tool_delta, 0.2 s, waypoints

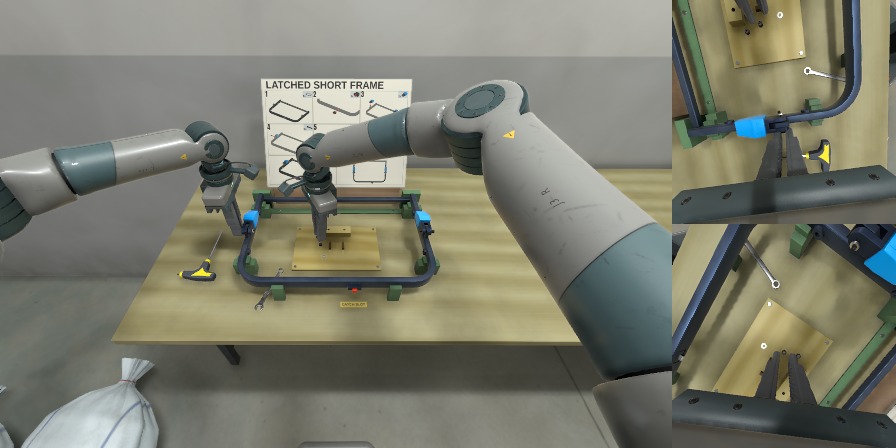R -45 583 537, -1 100 -1, -42 0 91, 16. L -266 547 520, 0 100 0, 0 0 -100, 8. Base. Head 0 45. Camera 636, 0 71 70, 100 0 0

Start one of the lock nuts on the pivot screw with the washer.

R500500501500499500500 L501500500500500500492 B500500500
